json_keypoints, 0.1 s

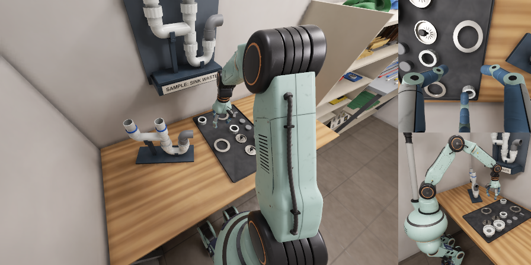R 465 -178 145, -1 1 -100, 50 87 1, 70, tips 0 -43 147, 37 21 147, -37 21 146. Base. Camera 42 174 708, 56 -30 -78, -47 -88 0
{"arm": {"points": [466.1, -178.9, 265.4, 442.8, -216.5, 145.2, 487.6, -138.7, 145.7], "thumb": [0.0, -43.2, 146.9], "index": [37.0, 21.5, 146.7], "middle": [-37.0, 21.3, 146.3]}, "base": [0.0, 0.0, 0.000]}

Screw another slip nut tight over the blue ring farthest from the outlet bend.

{"arm": {"points": [462.2, -223.2, 234.0, 445.1, -264.3, 113.7, 478.9, -180.4, 114.2], "thumb": [0.0, -43.3, 146.9], "index": [37.0, 21.4, 146.7], "middle": [-37.1, 21.3, 146.3]}, "base": [0.1, 0.0, 0.000]}
